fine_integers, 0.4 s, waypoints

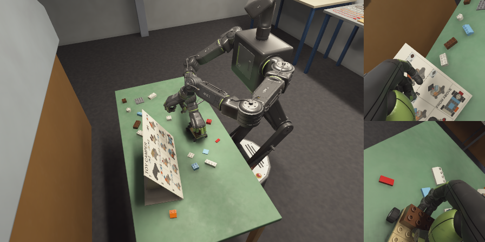R 376 76 802, 1 2 -100, -13 99 2, 25, tips 16 27 124, 23 67 125, 7 67 125, -10 43 55, -22 42 51. L 517 74 1009, 0 0 -100, -86 50 0, 40, tips 15 -9 115, 15 -85 117, 7 -44 74, -10 -40 66, -21 -39 60. Base. Camera 696 921 1773, -17 -70 -69, -96 29 -5
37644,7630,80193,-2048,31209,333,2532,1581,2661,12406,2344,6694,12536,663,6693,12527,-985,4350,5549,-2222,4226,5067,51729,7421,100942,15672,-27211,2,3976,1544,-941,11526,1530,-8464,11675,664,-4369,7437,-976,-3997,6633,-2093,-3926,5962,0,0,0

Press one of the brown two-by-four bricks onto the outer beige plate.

37577,7572,78126,-2030,31220,319,1069,1880,5976,11104,2189,4912,11937,557,4942,11840,-995,4373,5540,-2189,4227,5061,51670,7405,100977,15543,-27244,23,4010,1554,-921,11534,1530,-8451,11673,666,-4393,7361,-980,-3995,6598,-2153,-3931,5890,-23,-41,-1
